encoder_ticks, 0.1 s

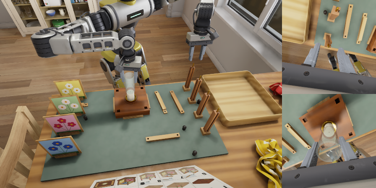R joints 116 65 -107 124 -78 90 106, 352 -251 196, 0 0 -100, -75 -66 0, 48. L joints 121 22 -114 89 -65 72 26, 490 61 242, 14 -10 -98, -56 -83 0, 42. Torso joints 411. Base. Camera 806 -583 732, -49 44 -75, 67 74 0
3363,2788,836,3463,1165,3069,3256,48,3424,2298,756,3059,1308,2865,2340,42,411,0,0,2048

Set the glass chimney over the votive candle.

3357,2789,834,3465,1158,3063,3256,38,3424,2298,756,3059,1308,2865,2340,42,411,0,0,2048
